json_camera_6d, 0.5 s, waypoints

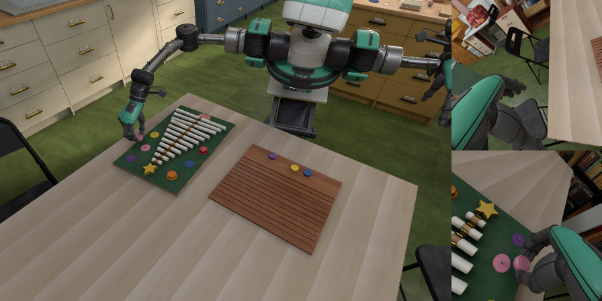R -340 -58 1038, -1 72 69, -47 61 -64, 21, tips 15 29 124, 25 66 125, 6 64 125, -10 43 56, -22 42 51. L 594 -116 763, -2 71 70, 8 -70 71, 96, tips 15 12 123, 21 -106 124, 4 -106 125, -13 -107 122, -28 -104 102. Base. Camera 760, 2 -71 -70
{"right": {"position": [-0.340, -0.058, 1.038], "rotation": [0.884, 0.330, -0.330, -0.467, 0.611, -0.640], "gripper": 0.021, "thumb": [0.015, 0.029, 0.124], "index": [0.025, 0.066, 0.125], "middle": [0.006, 0.064, 0.125], "ring": [-0.010, 0.043, 0.056], "little": [-0.022, 0.042, 0.051]}, "left": {"position": [0.594, -0.116, 0.763], "rotation": [-0.997, -0.069, 0.042, 0.078, -0.698, 0.712], "gripper": 0.096, "thumb": [0.015, 0.012, 0.123], "index": [0.021, -0.106, 0.124], "middle": [0.004, -0.106, 0.125], "ring": [-0.013, -0.107, 0.122], "little": [-0.028, -0.104, 0.102]}, "base": [0.000, 0.000, 0.000]}

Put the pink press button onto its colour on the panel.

{"right": {"position": [-0.348, -0.055, 1.044], "rotation": [0.880, 0.340, -0.331, -0.474, 0.605, -0.640], "gripper": 0.006, "thumb": [0.018, 0.056, 0.114], "index": [0.022, 0.051, 0.120], "middle": [0.006, 0.051, 0.120], "ring": [-0.010, 0.044, 0.056], "little": [-0.021, 0.042, 0.051]}, "left": {"position": [0.594, -0.116, 0.763], "rotation": [-0.997, -0.069, 0.042, 0.078, -0.698, 0.712], "gripper": 0.096, "thumb": [0.015, 0.012, 0.123], "index": [0.021, -0.106, 0.124], "middle": [0.004, -0.106, 0.125], "ring": [-0.013, -0.107, 0.122], "little": [-0.028, -0.104, 0.102]}, "base": [0.000, 0.000, 0.000]}
